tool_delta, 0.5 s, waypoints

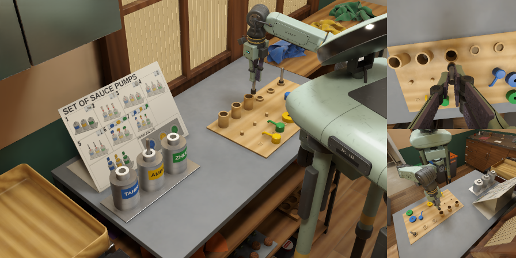R 211 878 1502, 0 100 1, 76 -1 66, 8. Base. Camera 1042, -2 60 80, 100 3 0

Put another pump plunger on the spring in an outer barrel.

R464294459501499500492 B500500500
